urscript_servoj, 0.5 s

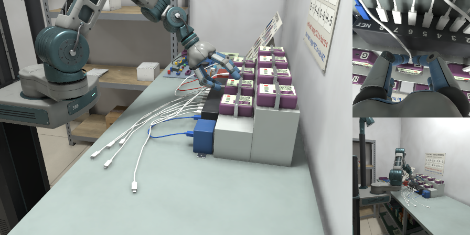R joints 27 -86 29 107 37 19 -15, 607 205 923, 64 -5 -77, 48 81 35, 83, tips 0 -20 157, 16 0 156, 0 83 158, -87 0 158. Torso joints 570. Base. Camera 743 -795 1276, -26 86 -44, 96 28 -1
servoj([0.4767, -1.4971, 0.5073, 1.8672, 0.6488, 0.3285, -0.2582])
rq_move(122)
set_thumb([0.000, -0.020, 0.157])
set_index([0.016, 0.000, 0.156])
set_middle([0.000, 0.083, 0.158])
set_ring([-0.087, 0.000, 0.158])
set_torso([0.570])
set_base([0.000, 0.000, 0.0000])

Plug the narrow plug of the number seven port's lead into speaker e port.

servoj([0.4723, -1.4829, 0.5176, 1.8526, 0.6501, 0.3230, -0.2650])
rq_move(147)
set_thumb([0.000, -0.003, 0.149])
set_index([-0.007, 0.000, 0.142])
set_ring([-0.087, 0.000, 0.157])
